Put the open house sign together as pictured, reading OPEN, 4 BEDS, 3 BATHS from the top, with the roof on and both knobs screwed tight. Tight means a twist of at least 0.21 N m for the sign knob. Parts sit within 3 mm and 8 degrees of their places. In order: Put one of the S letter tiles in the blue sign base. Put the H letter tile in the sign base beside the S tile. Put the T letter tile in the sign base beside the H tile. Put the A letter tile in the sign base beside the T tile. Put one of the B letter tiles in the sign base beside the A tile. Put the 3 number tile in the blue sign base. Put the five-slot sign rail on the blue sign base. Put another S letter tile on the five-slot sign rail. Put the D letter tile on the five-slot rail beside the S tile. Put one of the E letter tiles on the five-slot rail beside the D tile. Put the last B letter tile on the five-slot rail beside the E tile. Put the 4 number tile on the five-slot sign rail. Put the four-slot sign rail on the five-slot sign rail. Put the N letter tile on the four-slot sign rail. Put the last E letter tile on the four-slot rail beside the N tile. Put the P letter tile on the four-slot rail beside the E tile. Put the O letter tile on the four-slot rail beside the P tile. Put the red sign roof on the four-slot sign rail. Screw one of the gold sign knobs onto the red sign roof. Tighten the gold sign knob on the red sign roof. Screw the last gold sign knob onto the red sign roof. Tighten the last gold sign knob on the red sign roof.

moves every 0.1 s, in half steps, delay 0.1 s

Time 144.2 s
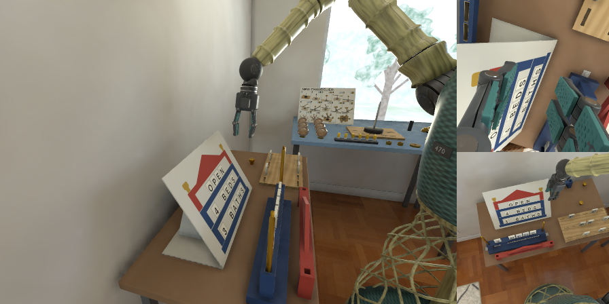C523 R511564459488598485596508472048e609434494

R455502596500500504500
R439514585
R426530567499500503500e460560531
R415546546e440566517
R413560526500500504500e430566500
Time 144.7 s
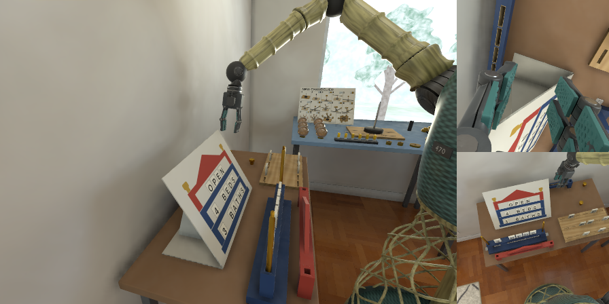C523 R496568482486598484595509472048e607447507

R420572506e426566488
R432582491
R445592482
R460596480500500504500
R476584484
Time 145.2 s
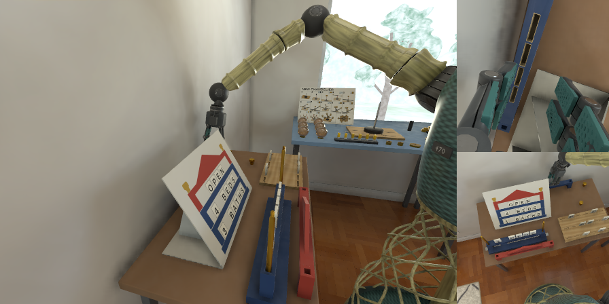C523 R478590483485597484595510472048e587466505

R491566489
R499544494
R500526496
R501508497
hold
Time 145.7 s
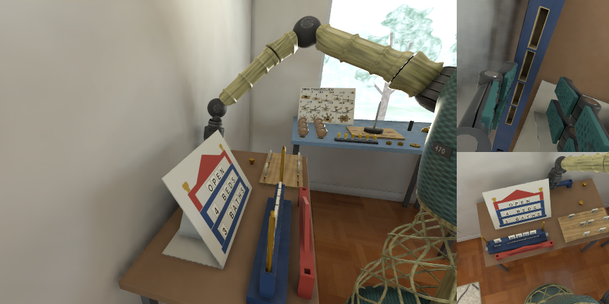C523 R475604481483597484595512472048e580475503

hold
hold
R494504501
R488510503
R486520504
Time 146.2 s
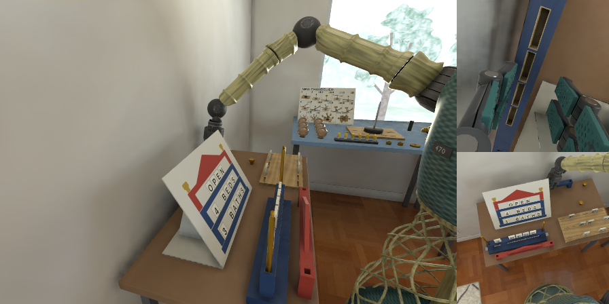C523 R475604482483597484595512472048e580475503

R486526504500502500500
R489530502
R496532500
R497526499
R499518498
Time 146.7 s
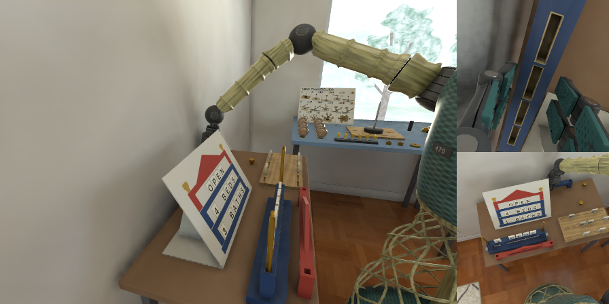C523 R472612483483597484595511471048e576482503

R499508498
hold
hold
R500498500500500500460
R500500500500500500460
R502500499500500500460
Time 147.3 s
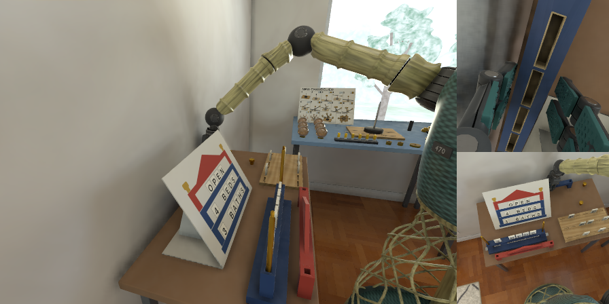C523 R472614482483597484595512471047e575483503

R502500499500500500468
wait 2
R500494500
R502486499
R502466496
R507446496
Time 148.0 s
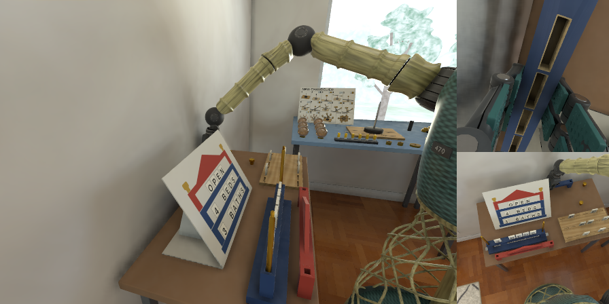C523 R472612483483597484595512471032e576481503

R508430498
R508422498
R509418495
R507410496
R504402495
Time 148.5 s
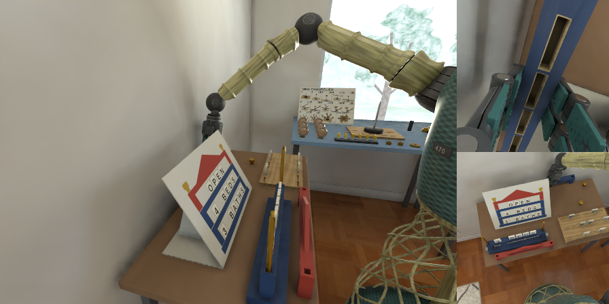C523 R474595482483597484595512471032e582471503

R501396490
R499394487e530456496
R497394483
R494394478
R492392470499500498500
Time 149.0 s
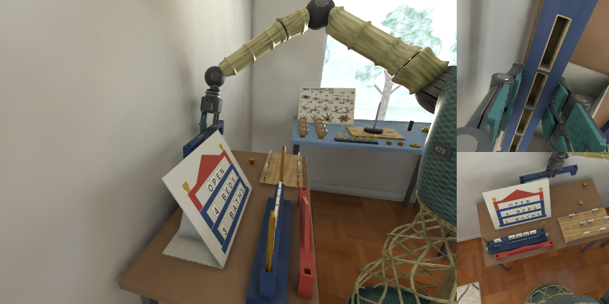C523 R474568479483597484595512471032e591458501

R496400458
R501408446
R511422433499500498500
R527438421500500496500
R540454414
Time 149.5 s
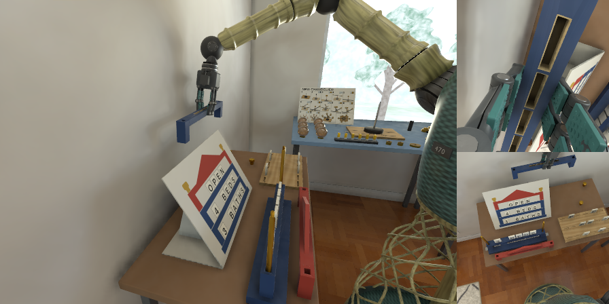C523 R474543467484597483595511471032e595445494

R548466409498500497500
R555476409
R559482411498498497500e526464477
R563486414498498497500e526466477
R563486414498500497500e526466473
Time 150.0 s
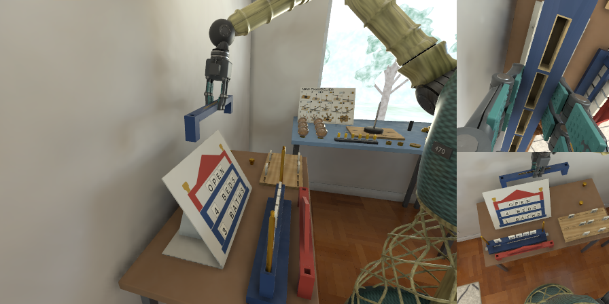C523 R487534443487598483595508471032e602433485

R565486413500500496500
R566486415500498496500
R564488416498498497500
R564490416497500495500
R564492416
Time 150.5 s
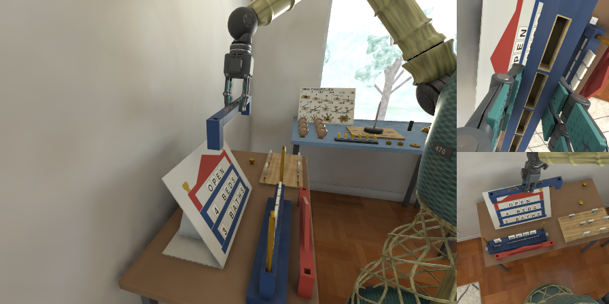C523 R505531420489598482596505471032e609423475

R563496414498500497500
R563502414
R561510415498498497500
R559524419
R555538423498500497500
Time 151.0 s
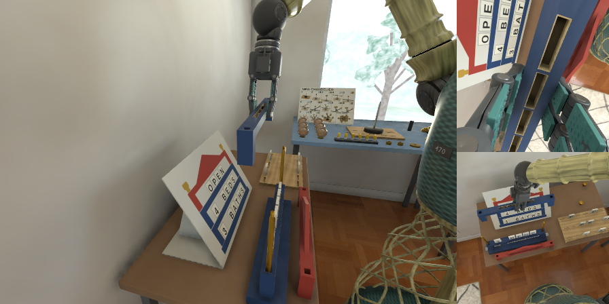C523 R522532396492598481596502471032e614416464

R542548438500500496500
R528554460
R514550480
R506536494
R502518499
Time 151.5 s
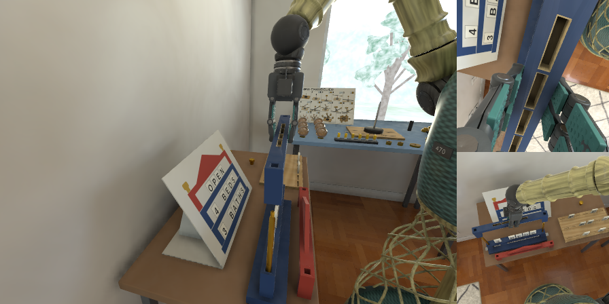C523 R531545382495598481596500471032e610416453

hold
R500500500
hold
hold
R500500500498500501500
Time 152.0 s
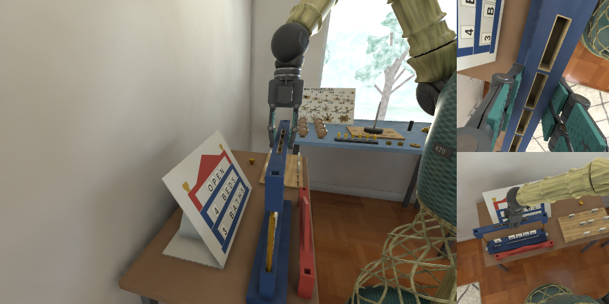C523 R532547382495598481596500471032e609417452

R500504500
R503508501
R503510501
R500510500
R500510500
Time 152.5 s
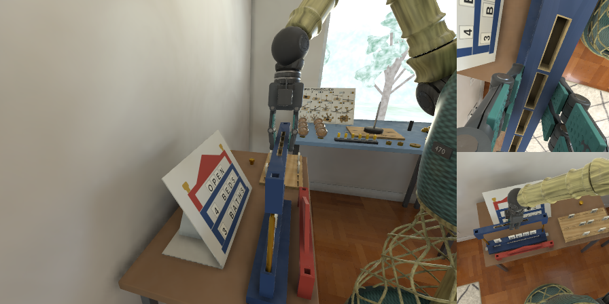C523 R532549382494598480596500471032e608417453

R500510500
R502508499
R502508499
R502508499
R500508500
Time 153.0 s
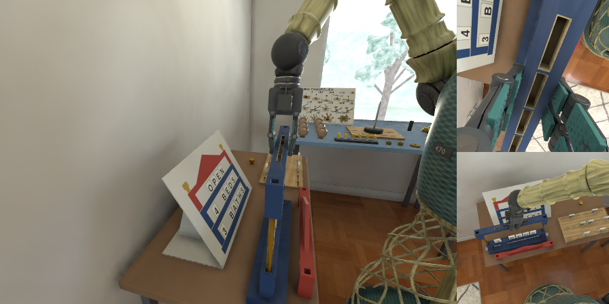C523 R532552382494598480596500471032e606418452

R500508500
R500508500
R502506499
hold
hold
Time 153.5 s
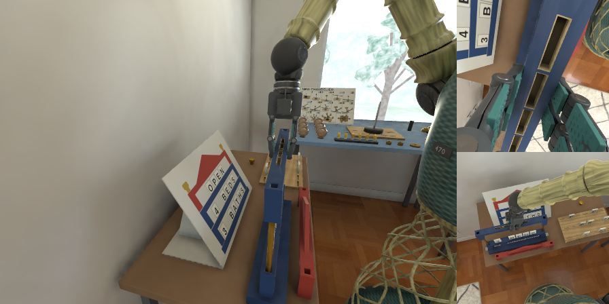C523 R532555382494598480596500471032e605419451

hold
hold
R500508500
R502520499
R502540499
R502556499
